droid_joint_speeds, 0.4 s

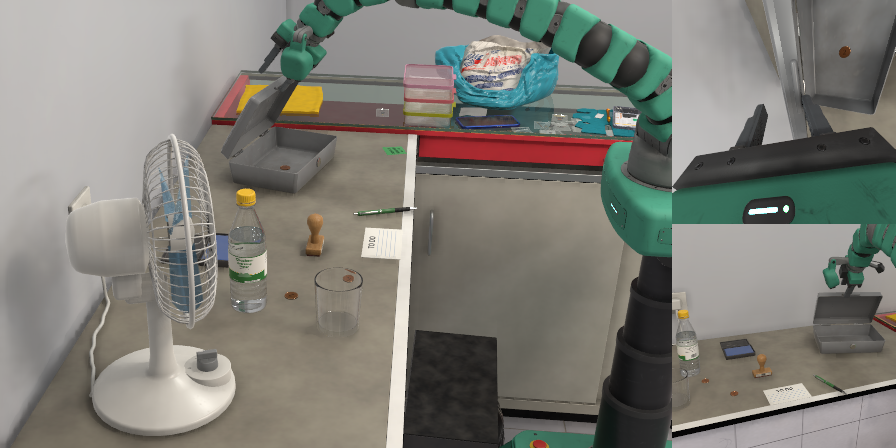R joints -17 21 18 5 -12 18 -95, 865 -160 228, 59 -13 -80, -78 18 -60, 50. Torso joints 396. Camera 553 1783 841, 8 -89 -44, -100 -10 2

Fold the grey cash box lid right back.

[0.45, 0.25, -0.29, -0.30, 0.52, 0.17, 0.03, 0.71, 0.002]
